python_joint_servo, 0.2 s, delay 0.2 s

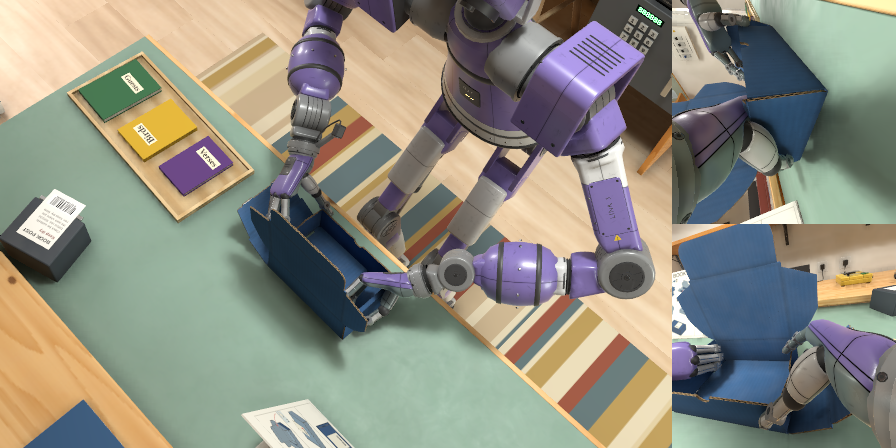R joints 9 42 -26 123 13 -24 68, 380 -84 799, 18 70 -70, 98 -10 15, 96, tips 16 -11 123, 21 96 126, 12 109 123, -12 92 121. L joints 33 51 -54 115 -12 -21 -15, 442 119 764, 82 9 -57, -10 100 1, 10, tips 13 -34 124, 21 -59 123, 4 -59 125, -13 -59 121. Torso joints 429. Base. Camera 961 436 2167, -40 -30 -87, -70 71 7
right.servo_j([0.150, 0.739, -0.457, 2.153, 0.226, -0.422, 1.181])
right.gripper.move(0.096)
right.move_thumb(0.016, -0.011, 0.123)
right.move_index(0.021, 0.096, 0.126)
right.move_middle(0.012, 0.109, 0.123)
right.move_ring(-0.012, 0.092, 0.121)
left.servo_j([0.574, 0.885, -0.936, 2.000, -0.215, -0.370, -0.257])
left.gripper.move(0.010)
left.move_thumb(0.013, -0.034, 0.124)
left.move_index(0.021, -0.059, 0.123)
left.move_middle(0.004, -0.059, 0.125)
left.move_ring(-0.013, -0.059, 0.121)
torso.move(0.429)
base.move(0.000, 0.000, 0.000)

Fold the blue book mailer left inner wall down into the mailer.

right.servo_j([0.175, 0.747, -0.481, 2.136, 0.259, -0.457, 1.188])
right.gripper.move(0.083)
right.move_thumb(0.015, -0.010, 0.124)
right.move_middle(0.004, 0.097, 0.125)
left.servo_j([0.428, 0.833, -0.759, 1.963, -0.304, -0.177, -0.171])
left.gripper.move(0.026)
left.move_thumb(0.014, -0.026, 0.124)
left.move_index(0.021, -0.070, 0.124)
left.move_middle(0.004, -0.068, 0.125)
left.move_ring(-0.013, -0.067, 0.121)
